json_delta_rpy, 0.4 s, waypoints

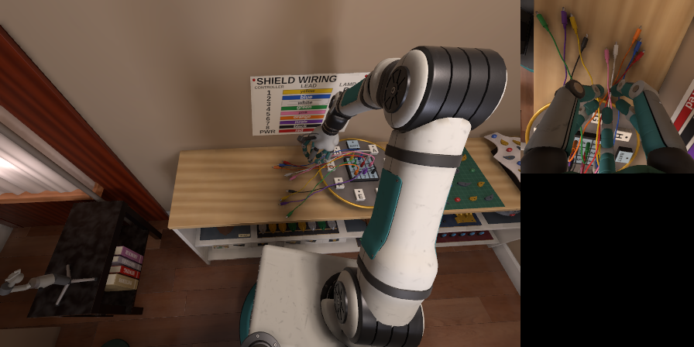R 569 80 147, -4 16 -99, 89 -44 -11, 27, tips 0 -21 147, 21 -7 147, 13 18 147, -13 17 147, -20 -6 147. Base. Camera 10 199 864, 53 9 -85, 16 -99 0

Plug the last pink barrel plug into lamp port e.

{"arm": {"position": {"x": -4.8, "y": 36.6, "z": -79.3}, "rotation": {"roll": -3.6, "pitch": 7.9, "yaw": -21.6}, "thumb": {"thumb_x": 0.0, "thumb_y": 0.2, "thumb_z": 0.0}, "index": {"index_x": 0.4, "index_y": -0.6, "index_z": -0.4}, "middle": {"middle_x": -0.3, "middle_y": -0.1, "middle_z": 0.1}, "ring": {"ring_x": 0.1, "ring_y": 0.3, "ring_z": -0.2}, "little": {"little_x": -0.5, "little_y": -0.3, "little_z": -0.3}}, "base": {"forward": 0.0, "left": 0.1, "turn_left": 0.0}}
